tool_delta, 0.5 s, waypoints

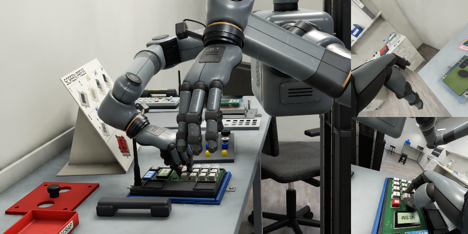R -9 418 1230, 35 94 5, 77 -25 -59, 0, tips 16 35 124, 25 59 125, 6 44 69, -13 41 62. L 31 212 783, 1 100 -2, 41 1 91, 96, tips 17 13 122, 29 -106 123, 6 -107 125, -18 -107 121. Base. Camera 460, -1 23 97, 100 6 0

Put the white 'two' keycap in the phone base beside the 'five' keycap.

R502499501495487497500t501503499i499496498m500500500r500500500 L500500500t500500500 B500500500
